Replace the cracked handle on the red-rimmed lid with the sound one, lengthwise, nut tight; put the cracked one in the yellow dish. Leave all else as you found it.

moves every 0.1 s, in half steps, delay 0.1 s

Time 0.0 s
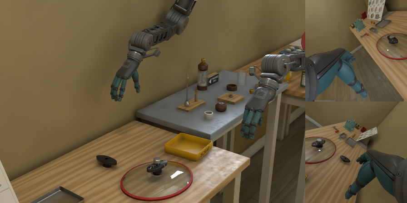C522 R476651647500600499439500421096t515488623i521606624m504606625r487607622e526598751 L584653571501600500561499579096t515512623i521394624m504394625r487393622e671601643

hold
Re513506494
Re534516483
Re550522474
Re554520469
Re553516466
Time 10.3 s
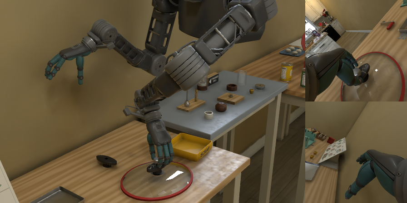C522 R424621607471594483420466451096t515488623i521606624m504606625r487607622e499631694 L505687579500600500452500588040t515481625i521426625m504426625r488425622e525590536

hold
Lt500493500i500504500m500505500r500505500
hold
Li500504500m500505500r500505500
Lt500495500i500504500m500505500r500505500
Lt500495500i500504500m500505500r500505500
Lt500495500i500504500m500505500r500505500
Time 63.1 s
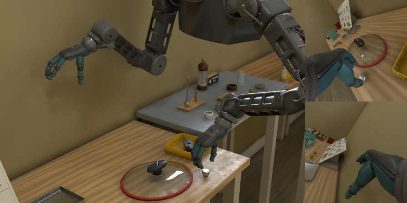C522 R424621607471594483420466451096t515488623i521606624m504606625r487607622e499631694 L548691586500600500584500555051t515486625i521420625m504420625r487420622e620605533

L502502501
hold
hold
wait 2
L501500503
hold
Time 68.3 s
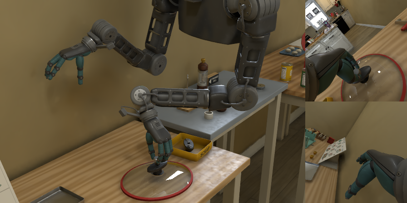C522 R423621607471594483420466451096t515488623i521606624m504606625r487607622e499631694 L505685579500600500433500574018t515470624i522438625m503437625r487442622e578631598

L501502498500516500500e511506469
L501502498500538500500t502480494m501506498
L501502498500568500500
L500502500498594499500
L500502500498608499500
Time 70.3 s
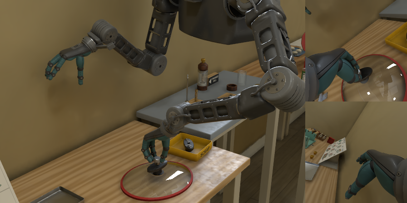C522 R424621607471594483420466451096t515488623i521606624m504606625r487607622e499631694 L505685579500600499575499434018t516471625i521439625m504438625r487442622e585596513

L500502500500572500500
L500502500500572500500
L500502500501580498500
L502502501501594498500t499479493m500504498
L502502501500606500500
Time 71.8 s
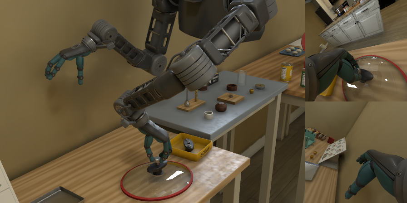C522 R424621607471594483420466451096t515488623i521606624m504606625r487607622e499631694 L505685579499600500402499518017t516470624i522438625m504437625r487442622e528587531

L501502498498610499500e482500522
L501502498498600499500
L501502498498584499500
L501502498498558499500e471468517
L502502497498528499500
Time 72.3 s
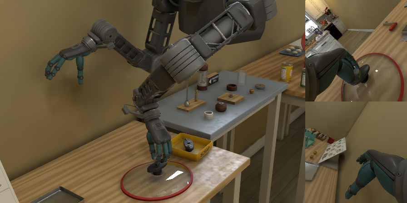C522 R423621607471594483420466451096t515488623i521606624m504606625r487607622e499631694 L504685579499600500454500589017t515470624i521438625m504437625r487442622e521584537

hold
hold
L502504497500494500500t499485495i499509497m501505498
L503504499500488500500t500495499i500503500m500502500e513516494
L503506499501470498500t500501500i500499500m500499500r500499500e523530488
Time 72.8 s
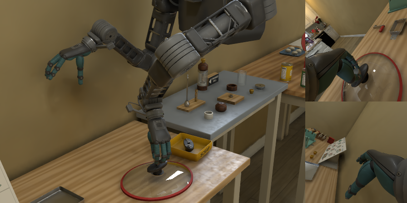C522 R423621607471594483420466451096t515488623i521606624m504606625r487607622e499631694 L504685579499600500465500594017t515470624i521438625m504437625r487442622e518581539

L502508501501448498500t501503500i500497500m500497500r500496500
L502506501500420500500t501505500i500495500m500495500r500494500
L502502501502398501500t501506500i500493500m500492500r500489500
L503500499502388501500i499494500m500495500r500490500
L503500499500386500500t500502500i499497500m500498500
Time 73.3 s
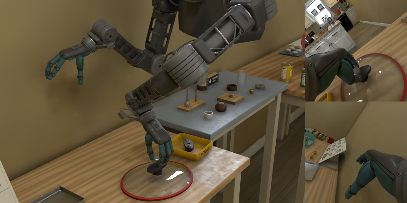C522 R423621607471594483420466451096t515488623i521606624m504606625r487607622e499631694 L504686579500600500421500561029t516475625i522432626m504431625r487436622e525589535

L503500499500388500500
L500500500502388501500i500501500e557516460
L501500498502388501500
L500500500502388501500
L502500501503388499500e583506455
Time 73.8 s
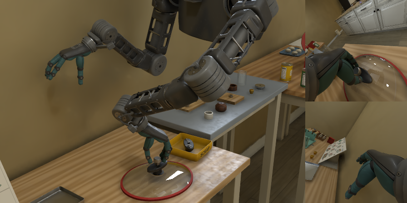C522 R423621607471594482420466451096t515488623i521606624m504606625r487607622e499631694 L504686579500600499407499463033t516477625i521430626m504429625r487429622e540595526

L502500501503388499500
L500500500500388500500
L502502501500388500500e596494465
L502500501501390503500
L502498501501392503500
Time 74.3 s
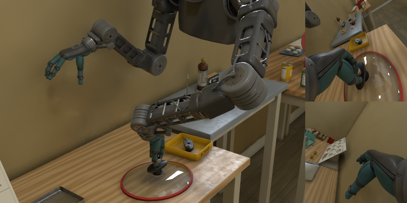C522 R424621607471594483420466451096t515488623i521606624m504606625r487607622e499631694 L505686579501600499484499401033t516477625i521430626m504429625r487429622e563596515

L502498504502402501500e594516498
L500498507503414502500e600538520
L501500505501420503500e596544534
L501500503499420502500
L501500503499420502500
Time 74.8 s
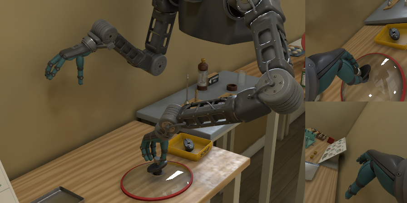C522 R424621607471594483420466451096t515488623i521606624m504606625r487607622e499631694 L505686579501600500565500424033t516477625i521430626m504429625r487429622e588601516

L500500504499418502500
L500500504499410502500
L497500505499400502500
L496500502499392502500
L497498501499388502500
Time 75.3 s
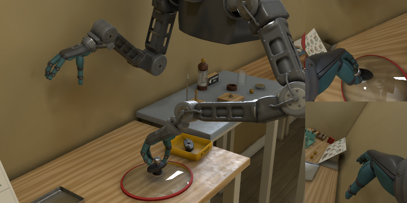C522 R424621607471594483420466451096t515488623i521606624m504606625r487607622e499631694 L505686579501600501600499493033t516477625i521430626m504429625r487429622e607615536

L498498499497386501500e513558669
L498498499498384499500
L497498501498386499500e456536646
L498498503498386499500e426530591
L496496502498386499500e410526560
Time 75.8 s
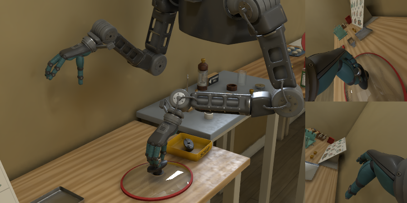C522 R424621607471594483420466451096t515488623i521606624m504606625r487607622e499631694 L505687579500600502558499582033t516477625i521430626m504429625r487429622e608628577

L496494500498386499500
L495496504498386499500e405508576
L498498508501392498500e403506533
L496494500499408497500e416504508
L497494498499430497500e440496534
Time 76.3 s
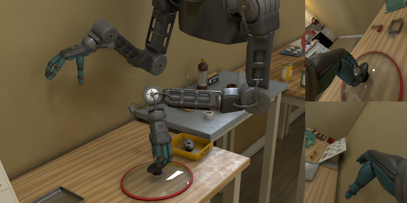C522 R424621607471594483420466451096t515488623i521606624m504606625r487607622e499631694 L505687579499600501461499592033t516477625i521430626m504429625r487429622e586632592

L497496505500460500500
hold
hold
hold
hold
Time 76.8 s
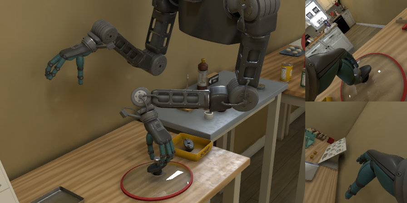C522 R424621607471594483420466451096t515488623i521606624m504606625r487607622e499631694 L505686579500600500433500574033t516477625i521430626m504429625r487429622e578631597

Lt499498500i500502500m500501500r500502500
Lt499495500i500506500m500505500r500506500
Lt500495500
Lt500495500i500506500m500505500r500506500
Lt500495500i500506500m500505500r500506500
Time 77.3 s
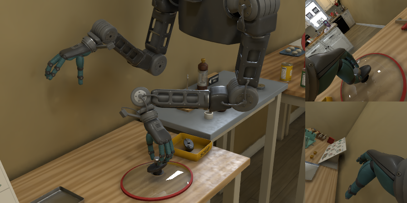C522 R424621607471594483420466451096t515488623i521606624m504606625r487607622e499631694 L505686579500600500433500574025t515473625i521434626m504433625r487434622e578631597

Lt500498500i500501500m500505500r500506500
Lt500501500m500505500r500506500
Lt500494498i500506498m501501499
Lt501487496i500511497m501502498
Lt501483495i500512497m501503498
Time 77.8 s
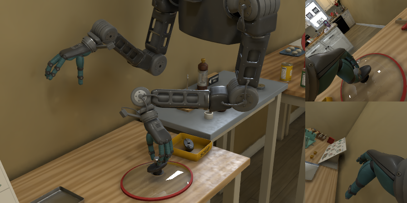C522 R424621607471594483420466451096t515488623i521606624m504606625r487607622e499631694 L505686579500600500433500574021t515473625i521435626m503438626r487442622e578631597

Lt501485496i499511497
L498500499500510500500m500504499e505502484
L500500500501526498500t501485496i499511497e517506468
L500500500500554500500
L500500500500584500500i499512496
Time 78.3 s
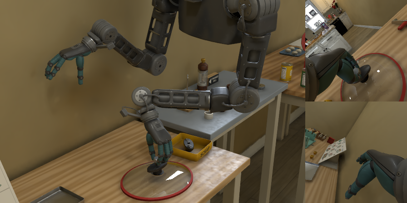C522 R424621607471594483420466451096t515488623i521606624m504606625r487607622e499631694 L505686579500600500439500580019t515470624i521437626m504437625r487443622e579632594

L500500500500602500500t502484495m500505498
L500500500500608500500
L500500500500608500500t502481494i499513496e564482387
L502500501500608500500t503480494
L500500500500608500500i499514496m501505498
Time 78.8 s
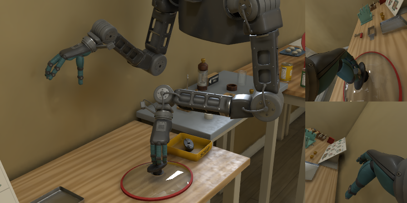C522 R424621607471594483420466451096t515488623i521606624m504606625r487607622e499631694 L505686579500600500523500597018t515470624i521437626m504437625r487443622e596631571

L500500500500608500500e534452373
L500500500502606501500t501481494i499515495
L500500500502606501500e504432377
L500500500502608501500
L500500500502608501500
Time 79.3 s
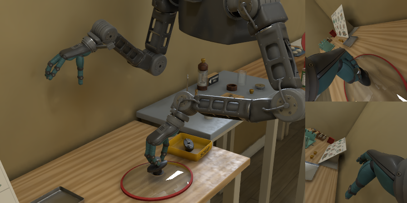C522 R424621607471594483420466451096t515488623i521606624m504606625r487607622e499631694 L505686579500600499593500536018t515470624i521437626m504437625r487443622e603618539

L500500500503602499500
L500500500503594499500
L498500499500586500500
L498500499500578500500
L498500499500572500500
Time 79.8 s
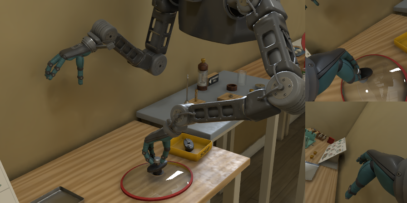C522 R424621607471594483420466451096t515488623i521606624m504606625r487607622e499631694 L505686579500600499586500449018t514470624i521437626m504437625r487443622e591600517

L498500499500570500500
L498500499500568500500
L497500498499568497500
L497500498499570497500
L497500501500582500500
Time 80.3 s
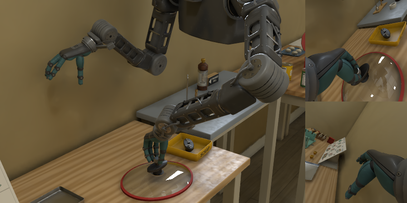C522 R424621607471594483420466451096t515488623i521606624m504606625r487607622e499631694 L505686579500600500540500408018t515470624i521437626m504437625r487443622e570588509

L497500501500598500500
L497500501498606499500e413510532
L497500501498610499500
L497500501498610499500
L496500502498610499500e408500552
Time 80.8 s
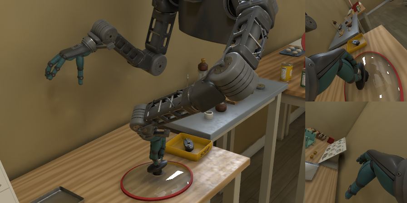C522 R424621607471594483420466451096t515488623i521606624m504606625r487607622e499631693 L505686579499600500457500410018t515470624i521437626m504437625r487443622e552589515

L498500503498610499500
L498500503498610499500e419492556
L499500502498610499500
L499500502498610499500
L499500502498610499500e456500546
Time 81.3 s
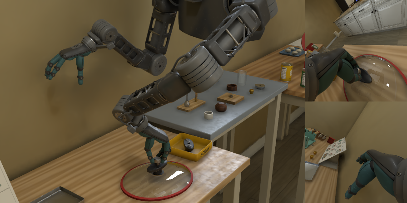C522 R423621607470594483420466451096t515488623i521606624m504606625r487607622e499631694 L505686579499600501401500486018t515470624i521437626m504437625r487443622e531588528

L499500502497610501500e471506536
L501500503497608501500
L501500503497606501500
L500500500498594499500
L500500500500576500500
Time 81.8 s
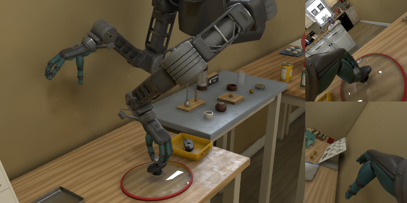C522 R423621607471594483420466451096t515488623i521606624m504606625r487607622e499631694 L504686579500600500434500575018t515470624i521437626m504437625r487443622e522586537

L500500500500546500500e477474514
L500500500500518500500
hold
hold
L502500501500496500500t502483495i500512496m500505498
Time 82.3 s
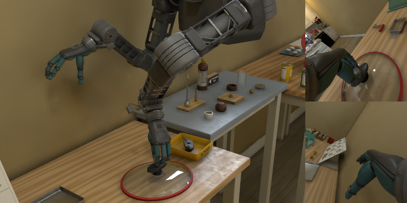C522 R424621607471594483420466451096t515488623i521606624m504606625r487607622e499631694 L504686579500600500466500594018t515470624i521437626m504437625r487443622e518581539

L502500501500490500500t501493498i500505498m500502499e511514493
L500500500500472500500t500501500i500499500m500499500r500499500e524530487
L500500500500448500500t500503500i499497500m500497500r500497500
L502500501500420500500t500505500i499495500m500495500r500495500
L500500500500400500500t500507500i500492500m500493500r500487500
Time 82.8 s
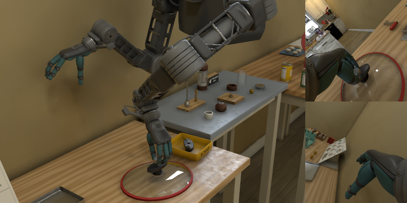C522 R424621607471594483420466451096t515488623i521606624m504606625r487607622e499631694 L504686579500600500441500581023t515472624i521434626m504435625r487441622e522586537

L501502498502390501500t500505500i500494499m500495500
L501500498502388501500t500502500i500498499m500498500e546522467
L501500498500388500500
L500500500500388500500i500501500
L502500501502388501500e567514454
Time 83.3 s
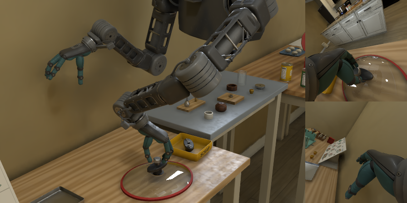C522 R423621607471594483420466451096t515488623i521606624m504606625r487607622e499631694 L505686579500600499400500494033t515477624i520429625m504430625r487429622e533593530

L503500499502386501500
L500500500502386501500
L502500501502388501500e590502456
L502500501502388501500
L500500500502388501500
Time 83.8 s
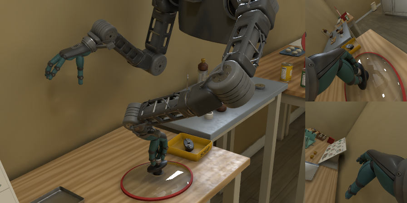C522 R424621607471594482420466451096t515488623i521606624m504606625r487607622e499631694 L505686579500600500454500411033t515477624i521429625m504430625r487429622e553596518

L502500501502392501500e589492469
L501500503502398501500
L500498504501406503500e581504493
L503498507502416501500e589528514
L503498507502422501500e595544532
